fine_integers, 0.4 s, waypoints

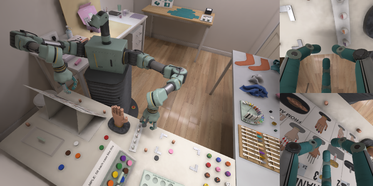R 423 -107 224, -1 0 -100, 17 99 0, 23, tips 0 -20 146, 17 10 146, -17 10 146. L 485 400 93, 3 -1 -100, 18 -98 2, 28, tips 0 22 147, 19 -11 147, -19 -11 146. Base. Camera 930 377 844, -68 -8 -73, -17 98 6
42309,-10668,22431,-2649,-31250,13,2337,0,-1981,14636,1697,977,14610,-1683,1014,14627,48529,39975,9327,31146,2846,451,2803,0,2197,14651,1885,-1102,14675,-1915,-1130,14646,0,0,0

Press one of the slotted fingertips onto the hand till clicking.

42305,-10663,22413,-2651,-31248,0,2331,0,-2003,14644,1703,991,14606,-1693,1022,14623,51050,49447,9041,28488,13225,226,2818,0,2202,14649,1864,-1080,14670,-1922,-1143,14642,1,-1,-3
